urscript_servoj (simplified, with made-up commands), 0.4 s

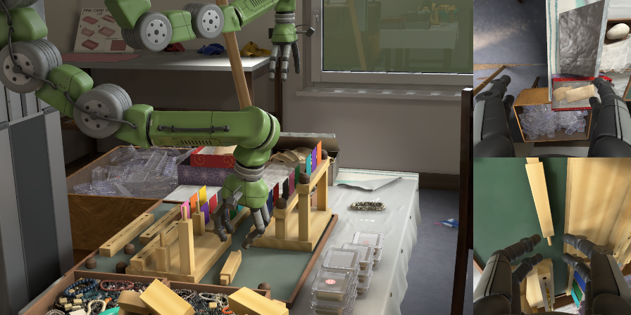R joints -12 9 37 44 147 126 -32, 492 -63 65, -23 15 -96, -97 -2 23, 33, tips 18 -25 147, 18 24 146, -18 25 146, -18 -24 146. L joints 57 31 51 28 123 144 156, 383 668 294, 0 0 -100, 0 -100 0, 126, tips 18 74 147, 18 -74 147, -18 -74 147, -18 74 147. Torso joints 736. Base. Camera 980 -1340 621, -34 90 -27, 94 35 -3
right: servoj([-0.2021, 0.1610, 0.6377, 0.7696, 2.5623, 2.2012, -0.5590])
right: rq_move(189)
right: set_thumb([0.018, -0.025, 0.147])
right: set_index([0.018, 0.024, 0.146])
right: set_middle([-0.018, 0.025, 0.146])
right: set_ring([-0.018, -0.024, 0.146])
left: servoj([1.0008, 0.5466, 0.8961, 0.4910, 2.1506, 2.5091, 2.7202])
left: rq_move(0)
left: set_thumb([0.018, 0.074, 0.147])
left: set_index([0.018, -0.074, 0.147])
left: set_middle([-0.018, -0.074, 0.147])
left: set_ring([-0.018, 0.074, 0.147])
set_torso([0.736])
set_base([0.000, 0.000, 0.0000])

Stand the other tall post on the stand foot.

right: servoj([-0.1957, 0.1899, 0.6004, 0.7359, 2.6106, 2.1601, -0.6636])
right: rq_move(196)
right: set_thumb([0.018, -0.023, 0.147])
right: set_index([0.018, 0.023, 0.147])
right: set_middle([-0.018, 0.023, 0.146])
right: set_ring([-0.018, -0.023, 0.147])
left: servoj([1.0012, 0.5458, 0.8972, 0.4908, 2.1503, 2.5097, 2.7194])
set_base([0.000, 0.000, 0.0001])
